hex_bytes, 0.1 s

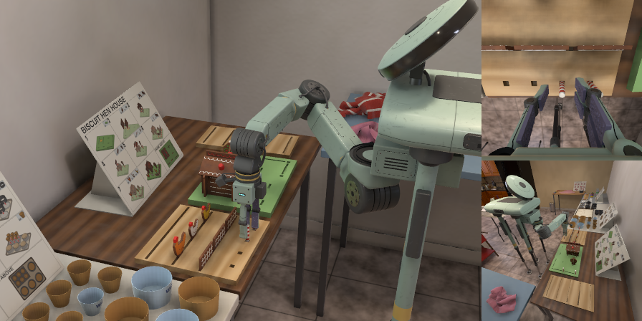R 22 863 1330, 1 100 0, 34 0 94, 46. Base. Camera 926, 0 45 89, 100 -1 0

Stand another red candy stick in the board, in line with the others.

7FA7FF80A8008008009CE800800800
